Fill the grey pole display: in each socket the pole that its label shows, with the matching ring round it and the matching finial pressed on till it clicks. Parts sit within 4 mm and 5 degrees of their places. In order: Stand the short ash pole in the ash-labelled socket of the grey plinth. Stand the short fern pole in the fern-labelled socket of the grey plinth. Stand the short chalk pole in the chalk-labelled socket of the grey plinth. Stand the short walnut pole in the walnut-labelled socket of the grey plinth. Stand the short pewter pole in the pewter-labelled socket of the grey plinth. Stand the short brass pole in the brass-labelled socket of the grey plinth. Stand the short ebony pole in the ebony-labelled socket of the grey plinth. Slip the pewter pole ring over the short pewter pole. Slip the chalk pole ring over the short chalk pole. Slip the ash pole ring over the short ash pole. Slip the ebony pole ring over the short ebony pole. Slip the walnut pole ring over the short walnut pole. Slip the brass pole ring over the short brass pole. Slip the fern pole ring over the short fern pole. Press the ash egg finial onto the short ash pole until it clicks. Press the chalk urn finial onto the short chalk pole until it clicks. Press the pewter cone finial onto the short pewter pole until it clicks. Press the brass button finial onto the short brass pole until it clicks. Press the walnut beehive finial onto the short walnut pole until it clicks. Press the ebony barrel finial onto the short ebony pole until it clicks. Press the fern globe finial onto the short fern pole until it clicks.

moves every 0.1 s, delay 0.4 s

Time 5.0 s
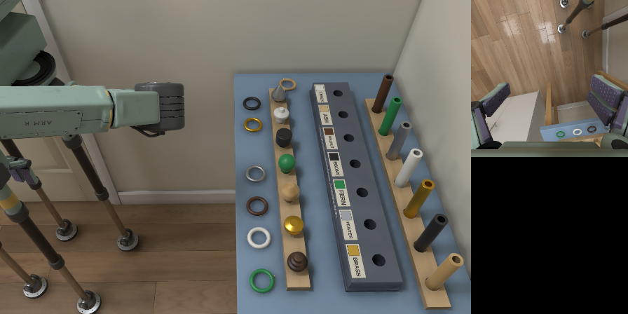C551 R396663352500600500523500597120e465642396

hold
B503499501
B511498505
B522495510
B534493514
B545491518
B553489522
B559488525
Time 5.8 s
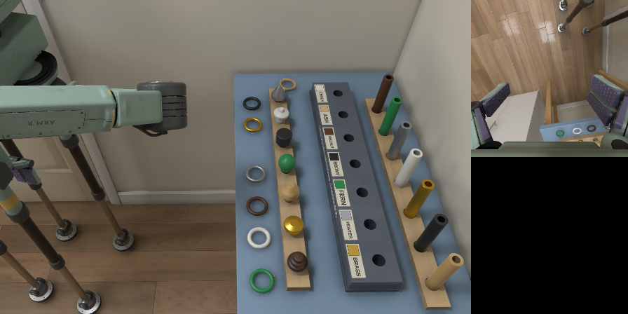C551 R399663351500600500523500597120e466642396

B565487527
B568487528
B569486529
B568487529
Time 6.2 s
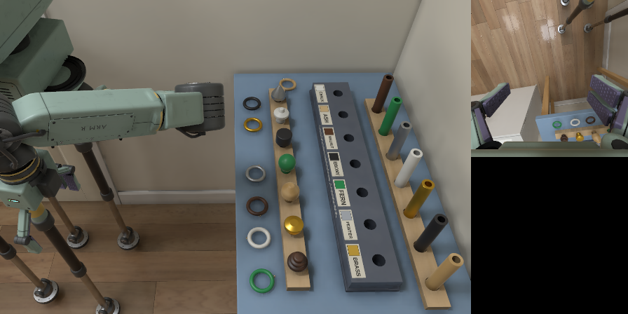C551 R422663347500600500517500599120e484642396

B564487527
B559489525
B552490522
B543491518
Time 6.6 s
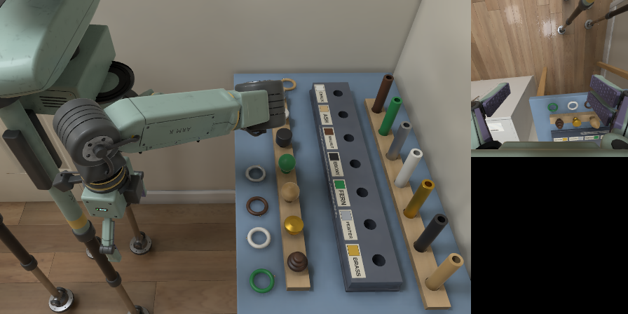C551 R456663343500600500509500600120e513642397

B534493514
B523495510
B511498505
hold
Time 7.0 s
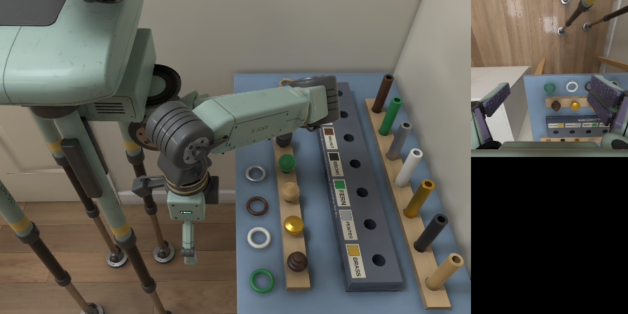C551 R485664342500600500502500600120e540642400

hold
hold
hold
hold
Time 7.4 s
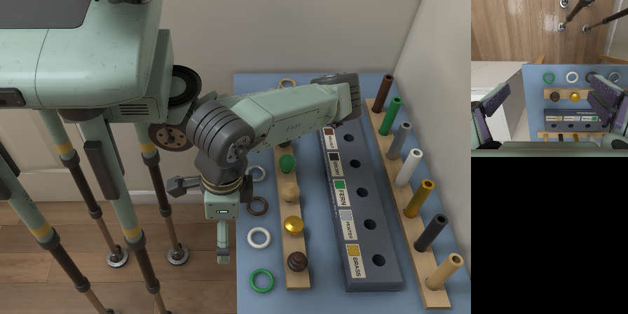C551 R495664343500600500500500600120e551642402

hold
R507501500e500496510
R517503499500499500500e499490522
R531504499500492500500e497484536
R543506499500485500460e498489538
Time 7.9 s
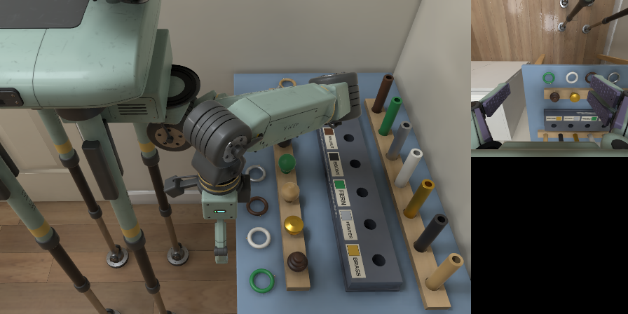C551 R495663343500600500500500600120e550642402

R551507499500481500460
R553508498499480500460
R554508498499480500460e496494527
R555507498500480499460e494490524
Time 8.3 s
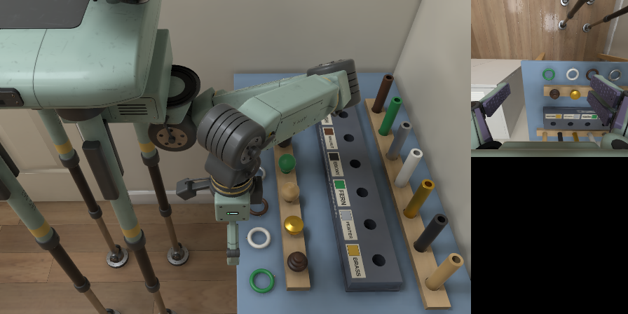C551 R501665342500600500496500600120e550638410

R553506499500480499460e496495515
R554508498500480499460
R555508498500480499463
R555508498500480499500
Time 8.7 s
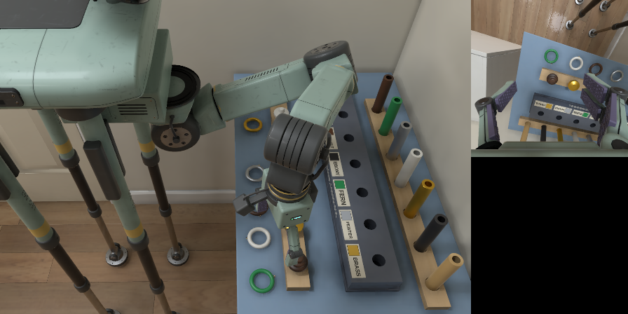C551 R523668341499600500468500595100e550638422

R554508498499480499500
R555508498499479499500
R554508498500480499500
R553508497500480499500
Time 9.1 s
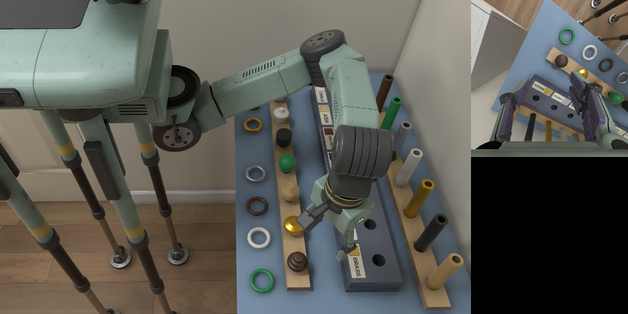C551 R545671340499600500443499582063e549637426

R554508496500480499500
R553508497500480499500
R553509497500480499500
R552510497500480499500
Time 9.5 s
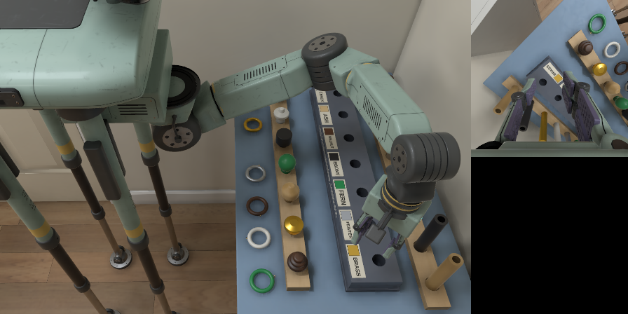C551 R568674340499600500422499563044e550639424

R549512497500480499500
R542513497500480498500
R528511497500480498500
R516509497500482499500
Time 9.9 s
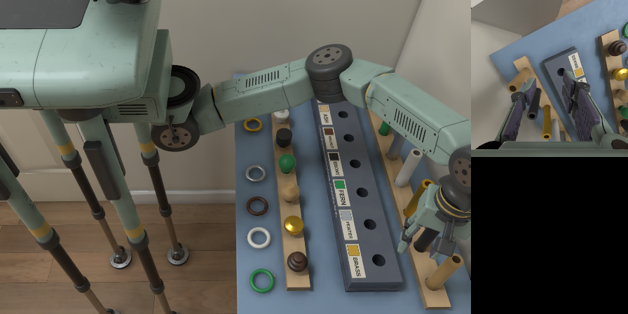C551 R590677339499600500407499538044e551641416

R506506498499489499500
R502503499500495499500
R500500499500499499500
hold
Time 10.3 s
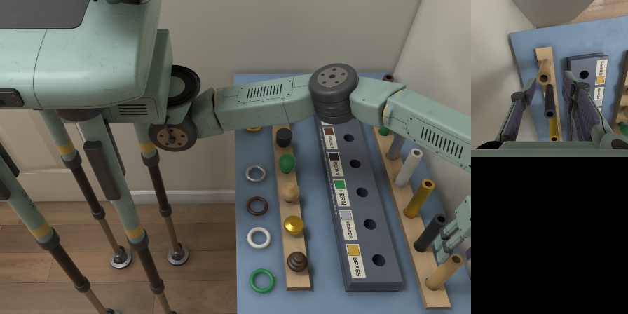C551 R607682338499600500400499509044e552644405

hold
hold
R500507500
R500515500
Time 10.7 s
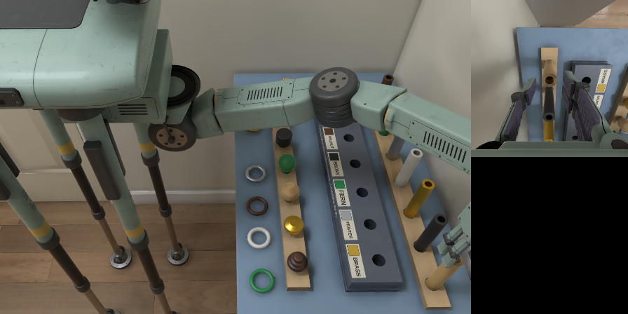C551 R609684338500600500400500499044e552645404

R500525501
R500527500
R500523500
R500514500
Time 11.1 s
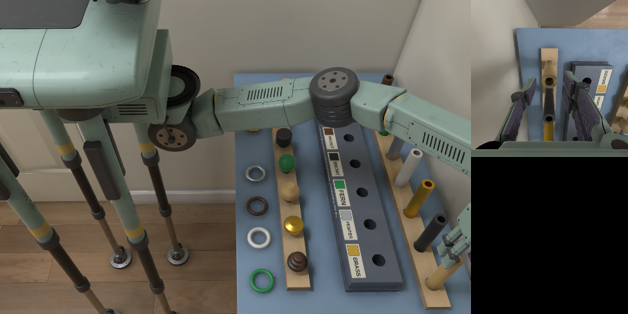C551 R609685338500600500400500499044e552645405

R500507500
hold
hold
R500500500500500500471
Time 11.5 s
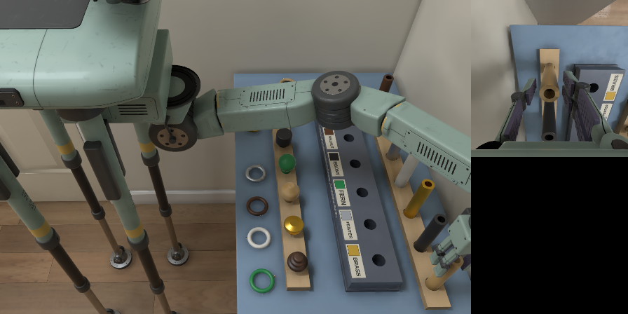C551 R609695338500600500400500499044e553649407

hold
hold
hold
hold
hold
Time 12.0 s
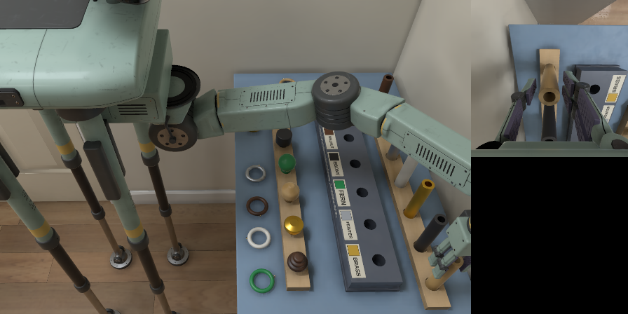C551 R609696338500600500400500499044e554650408

hold
hold
hold
hold
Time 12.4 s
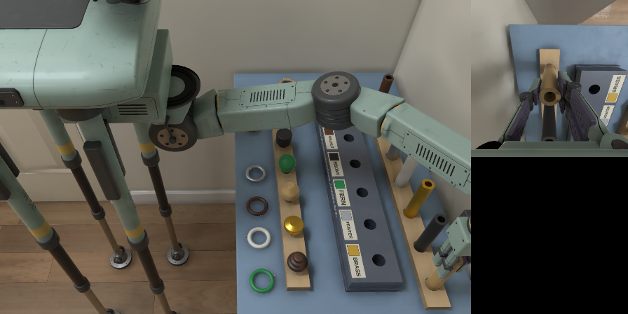C551 R609696338500600500400500499026e554650408

R500491500
R500481501
R498465502
R495456505
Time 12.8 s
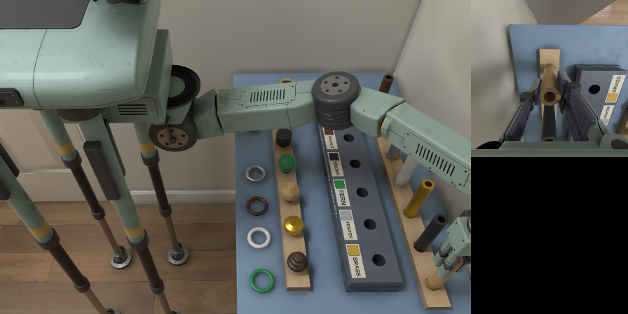C551 R609696338500600500400500499026e554650408

R487458514
R480471525
R475486537
R474496545
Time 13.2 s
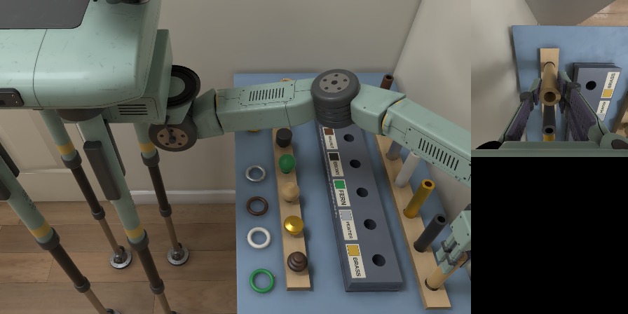C551 R609689338500600500400500499026e553647407

R476501552
R480502555
R485503557
R487503557
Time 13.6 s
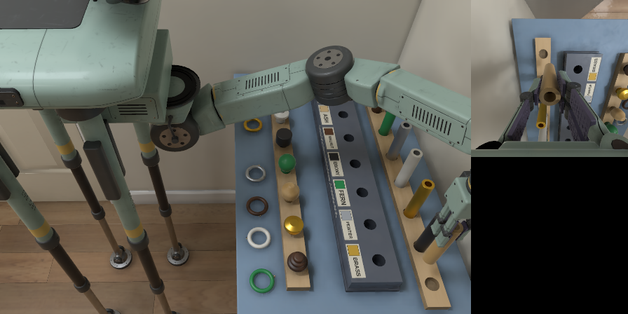C551 R602676347501600500400501499026e551640419

R489502559
R490502558
R491503559
R492502557
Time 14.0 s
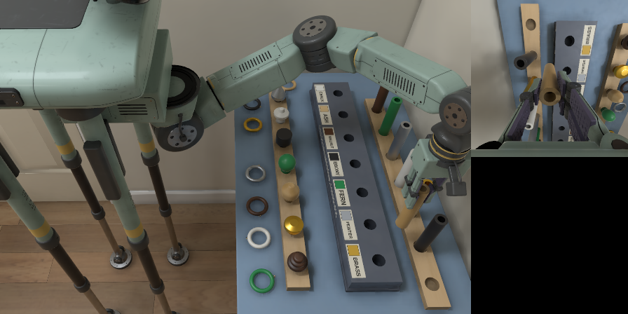C551 R593677369501600500400501499026e546639443

R492502557
R492502559
R491502559e465498534
R492502559e463495531
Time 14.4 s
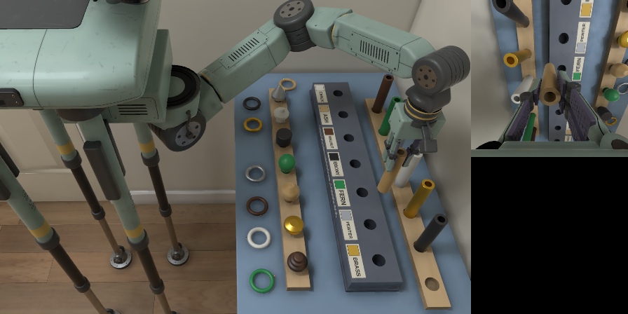C551 R589678394501600500400501499026e537641464

R491501557
R492503558
R492503558
R492504558e465495518
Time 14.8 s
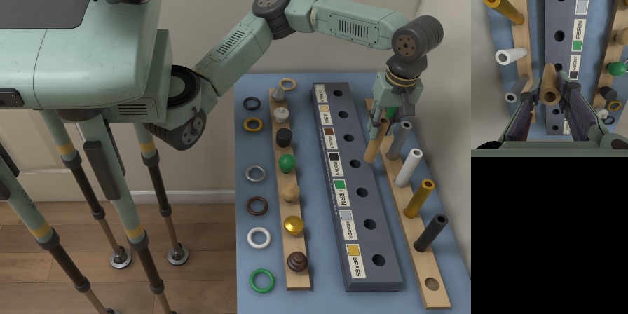C551 R586678415500600500400500499026e524643479

R492505554e466493515
R492506547e474500512
R495508533e484506509
R498509520
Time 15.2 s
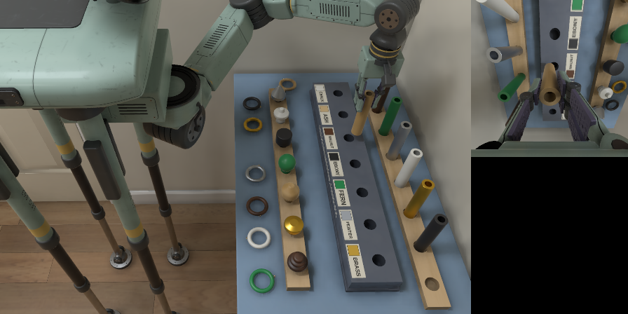C551 R583679441500600500400500499026e511644490

R499506508
hold
R500500500
hold
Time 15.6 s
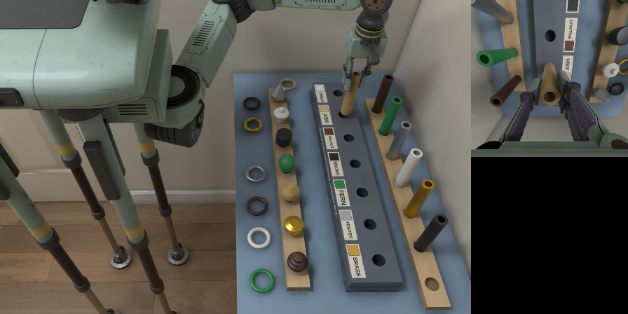C551 R580682461500600499400500499026e500644495

R500500499
R500502498
R500503497
R500504496
R500505497
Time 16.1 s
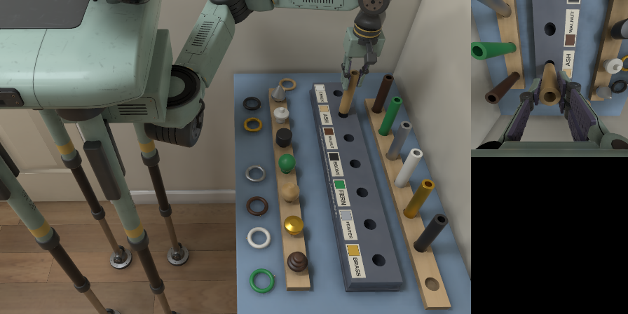C551 R580684463500600500400500499026e499645496

R500506499
R500506500
R500505500
R500505500
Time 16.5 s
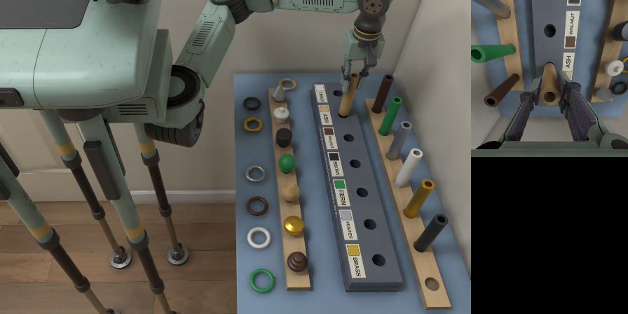C551 R580685462500600500400500499026e499645496

R500506500
R500506500
R500506500
R500506500
